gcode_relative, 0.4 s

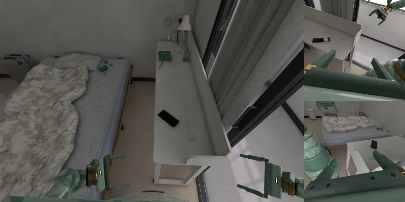R 258 -371 1029, 40 79 -47, 90 -25 35, 110. L 246 123 1014, 31 -86 -40, -95 -32 -4, 110. Camera 90 3 1661, 65 3 -76, 4 -100 0

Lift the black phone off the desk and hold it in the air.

T1 G91 G1 X3.9 Y2.3 Z-1.1 A-1.9 B-1.5 C1.0 S110.0
